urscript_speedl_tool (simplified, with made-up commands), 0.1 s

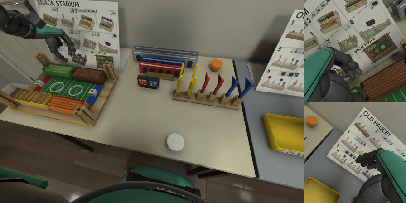R 477 176 162, 0 100 0, 20 0 98, 96, tips 15 -12 123, 21 106 124, 4 106 125, -13 107 122, -28 104 102. L -352 302 434, 1 100 -1, -21 -1 -98, 28, tips 15 -24 124, 24 -67 126, 6 -67 125, -10 -40 66, -21 -39 59. Base. Head 13 48. Camera 461, -3 83 55, 100 3 0

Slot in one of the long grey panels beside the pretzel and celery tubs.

right: speedl(in_tool([0.000, 0.000, 0.000, 0.00, 0.00, 0.00]), a=5)
right: rq_move(0)
right: set_thumb([0.000, 0.000, 0.000])
right: set_index([0.000, 0.000, 0.000])
right: set_middle([0.000, 0.000, 0.000])
right: set_ring([0.000, 0.000, 0.000])
right: set_little([0.000, 0.000, 0.000])
left: speedl(in_tool([0.223, -0.062, 0.002, 0.00, 0.00, 0.00]), a=5)
left: rq_move(192)
left: set_thumb([0.000, -0.012, 0.005])
left: set_index([0.000, 0.000, 0.000])
left: set_middle([0.000, 0.000, 0.000])
left: set_ring([0.000, 0.000, 0.000])
left: set_little([0.000, 0.000, 0.000])
set_base([0.000, 0.000, 0.00])
set_head([0.00, 0.00])
